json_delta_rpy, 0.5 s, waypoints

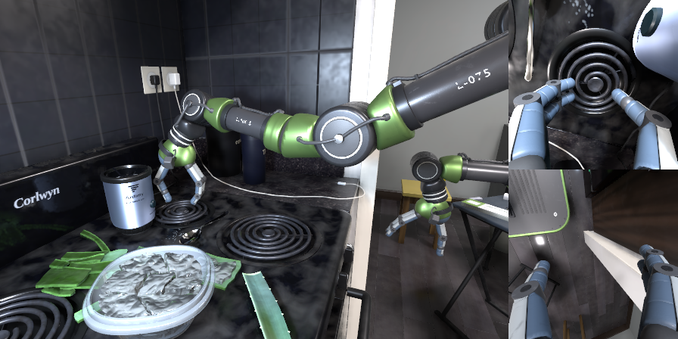R 227 -218 761, 29 1 -96, 96 2 29, 126, tips 0 -75 146, 12 74 147, -12 74 147. L 805 123 958, 1 0 -100, 95 31 1, 53, tips 0 36 145, 12 -34 146, -12 -35 146. Camera 347 693 1254, 39 -87 -31, -92 -40 -3

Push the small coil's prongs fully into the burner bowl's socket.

{"right": {"position": {"x": 0.0, "y": 0.1, "z": 0.0}, "index": {"index_x": 0.0, "index_y": -0.1, "index_z": 0.0}, "middle": {"middle_x": 0.0, "middle_y": -0.1, "middle_z": 0.0}}, "left": {"position": {"x": 0.1, "y": -0.8, "z": -9.0}, "grip": 0.44, "thumb": {"thumb_x": 0.0, "thumb_y": 0.9, "thumb_z": -0.1}, "index": {"index_x": 0.0, "index_y": -2.0, "index_z": -0.1}, "middle": {"middle_x": 0.0, "middle_y": -1.0, "middle_z": -0.1}}}
